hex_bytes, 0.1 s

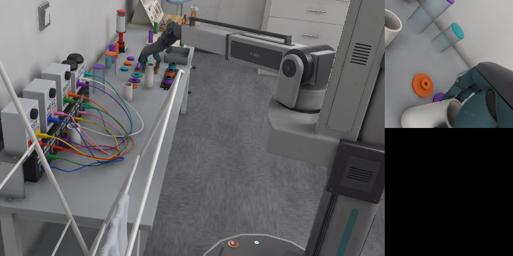R -126 776 1969, 2 98 21, -100 0 7, 37, tips 15 20 122, 21 71 123, 4 72 123, -12 66 120, -27 68 108. Base. Camera 874, 5 48 88, 99 -10 0

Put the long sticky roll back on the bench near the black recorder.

7D880A759800800800C44800800800800800800800800800800800800800800800800800800
